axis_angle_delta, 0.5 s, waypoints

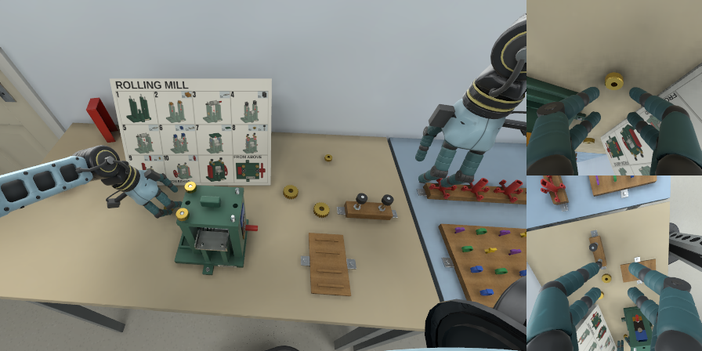R 331 -401 1129, 1 0 -100, -86 50 0, 36, tips 19 -26 131, 19 26 131, -19 26 131, -19 -26 131. L 568 112 892, 8 -43 -90, 99 17 0, 36, tips 18 26 131, 19 -26 131, -19 -26 131, -19 26 131. Base. Camera 126 -22 1486, 60 -17 -78, -28 -96 0

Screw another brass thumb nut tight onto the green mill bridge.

right position: 0.0 0.0 0.0; rotation: 0.54 -0.44 0.72 0.4; gripper: 3.6; thumb: 0.0 0.0 0.0; index: 0.0 0.0 0.0; middle: 0.0 0.0 0.0; ring: 0.0 0.0 0.0
left position: -0.1 0.0 -1.7; rotation: 0.52 -0.84 0.14 0.1; gripper: 2.3; thumb: 0.0 -0.7 -0.2; index: 0.0 1.0 -0.2; middle: 0.0 1.0 -0.2; ring: 0.0 -1.0 -0.2
base: 0.1 0.0 0.0
